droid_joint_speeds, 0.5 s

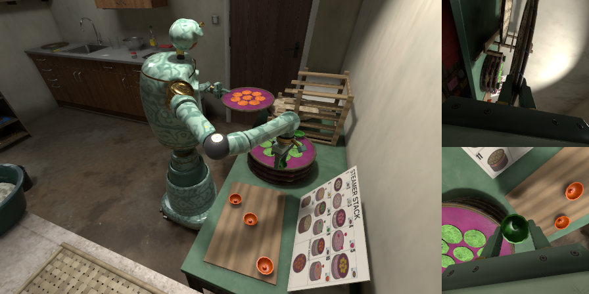R joints 71 66 -62 94 -140 117 -147, 480 -423 200, 0 -1 -100, -73 -69 1, 49. L joints -32 25 33 116 149 -68 17, 335 341 194, 74 -67 2, -2 1 100, 14. Torso joints 326. Base. Camera 193 -1078 837, 4 78 -62, 100 -8 -4

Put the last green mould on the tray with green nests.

[0.13, -0.61, -0.21, -0.61, -0.11, -0.22, 0.12, 0.64, -0.02, -0.02, -0.01, 0.02, 0.00, -0.02, -0.01, 1.00, 0.000, 0.000, 0.000, 0.000]
